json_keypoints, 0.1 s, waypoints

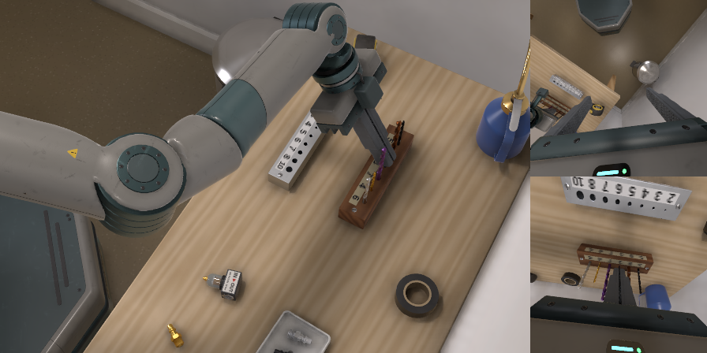R 818 -306 922, 36 -36 -86, 71 71 0, 1. L 709 47 1134, 0 0 -100, 0 100 0, 128. Camera 491 -900 2021, 11 48 -87, 97 -26 -2
{"right": {"points": [775.2, -263.2, 1025.6, 810.4, -313.9, 922.1, 825.4, -298.7, 922.0]}, "left": {"points": [708.9, 46.6, 1253.7, 708.7, 120.7, 1133.8, 708.7, -27.3, 1133.6]}}

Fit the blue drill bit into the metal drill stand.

{"right": {"points": [773.6, -261.6, 1057.2, 808.5, -311.6, 953.3, 822.9, -297.1, 953.1]}, "left": {"points": [708.6, 46.7, 1253.9, 708.5, 120.8, 1133.9, 708.5, -27.2, 1133.8]}}
